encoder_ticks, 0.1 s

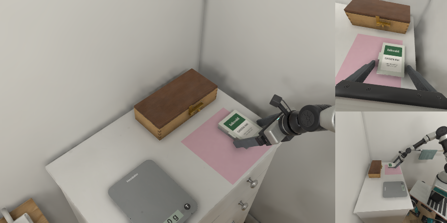R joints 36 45 49 108 -22 13 -30, 606 128 23, 41 43 -80, 72 -69 0, 116. Torso joints 146. Camera -47 371 874, 65 3 -76, 4 -100 0
2454,2558,2603,3281,1801,2198,1702,116,146

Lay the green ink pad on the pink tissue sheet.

2453,2558,2600,3282,1801,2196,1704,118,146
